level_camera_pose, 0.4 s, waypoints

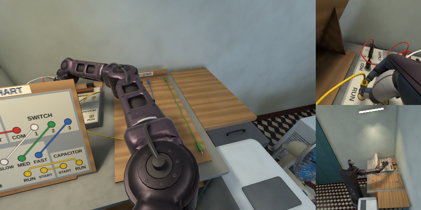R -418 407 393, 2 85 -52, -100 -2 -6, 1, tips 13 30 104, 13 49 105, 6 38 53, -9 36 47, -18 35 43. Base. Head -80 42. Camera 484, 0 67 74, 100 0 0
R396602348502585448400498494001t500500500i500500500m500500500r500500500l500500500 B500500500 E500500

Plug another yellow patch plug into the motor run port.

R395604348502585448400498494000t502513495i502487495
